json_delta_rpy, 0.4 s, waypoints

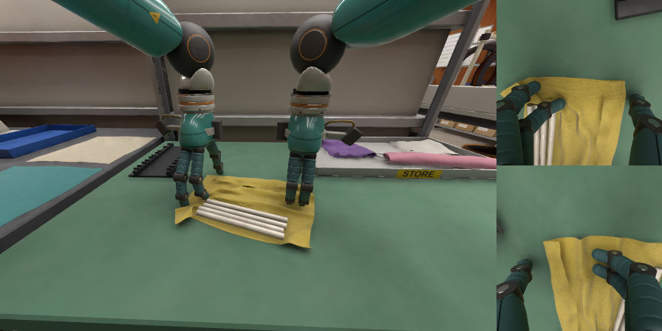R 492 -96 17, 1 0 -100, -97 24 -1, 81, tips 0 -73 146, 12 25 146, -12 25 146. L 513 87 16, -3 0 -100, 97 -25 -3, 103, tips 0 77 145, 12 -60 148, -12 -26 146. Base. Head 0 26. Camera 200 0 212, 90 0 -44, 0 -100 0

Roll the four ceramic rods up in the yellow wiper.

{"right": {"position": {"x": 0.4, "y": -0.3, "z": -2.1}, "rotation": {"roll": 0.0, "pitch": -0.2, "yaw": 0.0}, "grip": 0.65, "index": {"index_x": 0.0, "index_y": 0.7, "index_z": -0.1}, "middle": {"middle_x": 0.0, "middle_y": 0.2, "middle_z": 0.1}}, "left": {"position": {"x": -0.1, "y": 0.7, "z": -2.8}, "rotation": {"roll": -0.1, "pitch": -0.2, "yaw": 0.0}, "grip": 0.89, "thumb": {"thumb_x": 0.0, "thumb_y": 4.0, "thumb_z": -1.0}, "index": {"index_x": 0.0, "index_y": -10.7, "index_z": -0.7}, "middle": {"middle_x": 0.0, "middle_y": 0.1, "middle_z": 0.0}}}
